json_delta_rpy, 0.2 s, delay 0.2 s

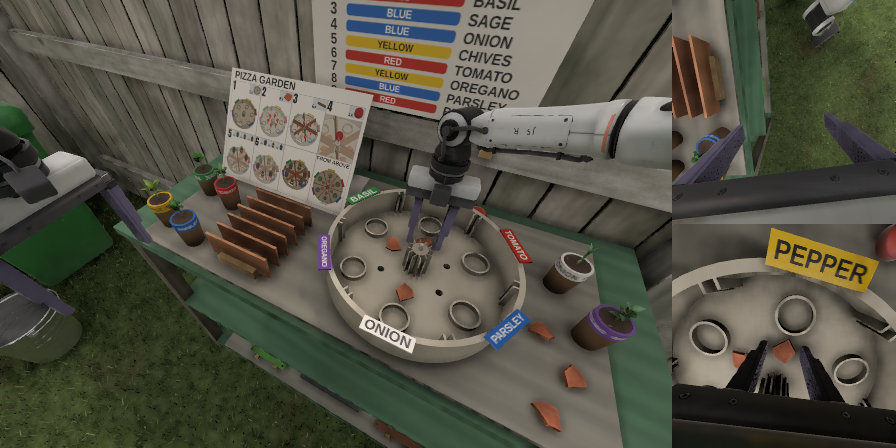R 541 -245 45, -13 6 -99, -45 -89 0, 53. L 427 327 170, 0 0 -100, -90 44 0, 128. Base. Head -5 46. Camera 150 -7 523, 69 -6 -72, -9 -100 0

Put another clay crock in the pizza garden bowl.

{"right": {"position": {"x": -15.4, "y": -3.2, "z": 34.0}, "rotation": {"roll": 0.0, "pitch": -0.2, "yaw": 2.4}}}
